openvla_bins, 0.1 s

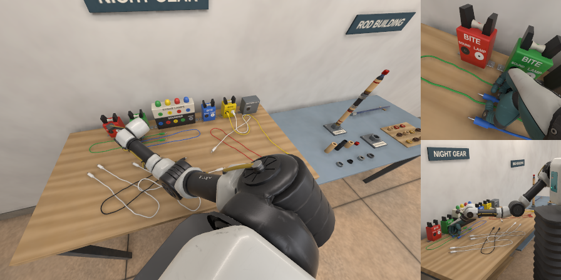R -419 18 798, -37 73 58, -28 -68 67, 9, tips 18 30 106, 18 64 107, 7 43 75, -10 40 66, -22 39 59. Base. Head -51 49. Camera 627, 2 -65 -76

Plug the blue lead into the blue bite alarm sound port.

128 127 129 129 128 127 25 128 128 128 128 128 128 128 128 128 128 128 128 128 128 128 128 128 128 128 128
